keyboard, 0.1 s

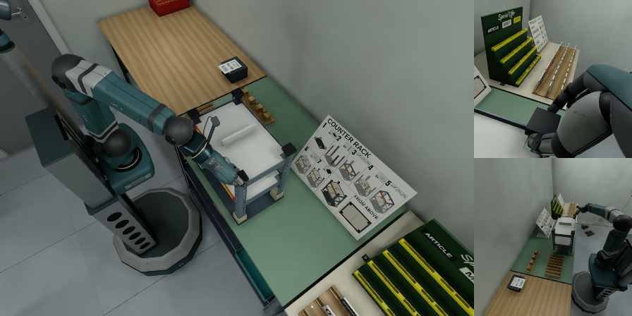R 9 725 398, 47 86 21, 48 -5 -87, 22, tips 19 20 124, 15 70 125, 7 45 63. Base. Camera 1908, 0 84 54, 100 0 0

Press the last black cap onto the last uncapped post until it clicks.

> r8 z13 thumb -1 -3 0 index 1 3 0 middle 0 -1 4
